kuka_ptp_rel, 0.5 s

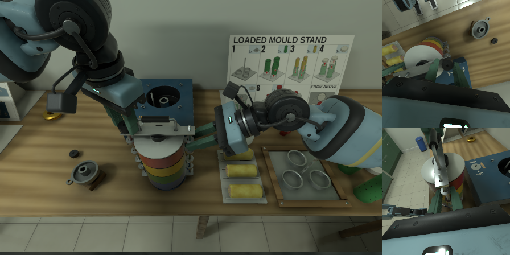R joints 87 42 -68 118 -83 46 -29, 432 -2 972, 0 86 -51, 100 0 1, 21. L joints -51 143 92 114 -77 96 -133, 432 141 1033, 1 2 -100, 51 86 2, 34. Torso joints 413. Base. Head 0 50. Camera 187 0 1315, 64 0 -77, 0 -100 0

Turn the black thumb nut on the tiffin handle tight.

R: PTP_REL {A1 -0.60, A2 -0.07, A3 -0.28, A4 -0.35, A5 0.02, A6 -0.24, A7 -0.54}
R: GRIP(0.0)
L: PTP_REL {A1 5.08, A2 0.52, A3 -2.39, A4 -2.12, A5 4.55, A6 -0.30, A7 28.78}
SET_torso({t1 3.6})
